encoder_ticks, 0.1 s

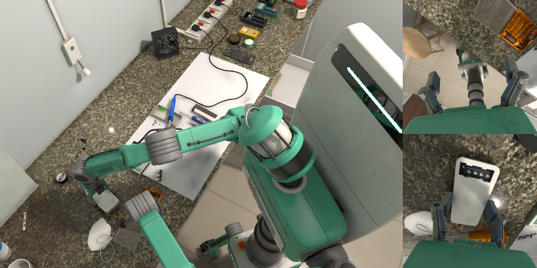R joints 114 -14 -30 69 41 -57 34, 636 -327 257, 0 0 -100, -87 -50 0, 66. L joints 113 2 79 82 114 85 -104, 472 -48 418, 0 0 -100, 0 -100 0, 116. Torso joints 235. Base. Camera 420 352 1522, -17 -54 -83, -94 33 -2
3347,1888,1702,2828,2513,1398,2436,66,3335,2073,2952,2977,3346,3010,867,116,235,0,0,2048

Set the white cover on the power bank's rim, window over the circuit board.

3347,1888,1704,2830,2512,1399,2433,61,3335,2073,2952,2978,3346,3010,867,116,235,0,0,2048
